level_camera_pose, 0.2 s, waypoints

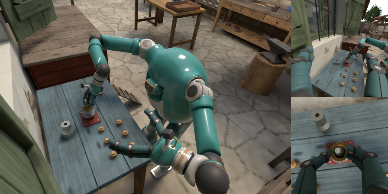R -297 733 710, -44 86 -24, -44 2 90, 28, tips 0 -24 145, 12 22 146, -12 21 146. L -14 400 301, -78 7 62, 62 -2 78, 126, tips 0 75 145, 12 -74 147, -12 -74 147. Base. Camera 852, 4 68 73, 100 -6 0
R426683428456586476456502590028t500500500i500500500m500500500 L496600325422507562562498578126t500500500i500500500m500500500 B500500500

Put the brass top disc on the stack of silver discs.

R426684428456586476456502590014t500507498i500493498m500494499
